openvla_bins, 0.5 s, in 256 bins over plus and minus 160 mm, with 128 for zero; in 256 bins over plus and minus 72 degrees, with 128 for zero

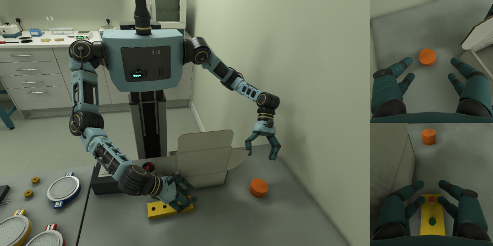R 14 259 665, 75 42 51, 20 60 -77, 26, tips 19 -21 131, 19 21 131, -19 20 131, -19 -21 131. L 300 125 745, -19 97 -13, -97 -17 17, 71, tips 19 44 131, 19 -44 131, -19 -44 131, -19 44 131. Base. Camera 1469, 4 -80 -60

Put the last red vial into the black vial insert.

128 128 128 128 128 128 22 128 133 128 128 122 127 128 122 127 128 134 127 128 128 128 128 128 128 163 128 128 128 128 128 128 128 128 128 128 128 128 128 128 128
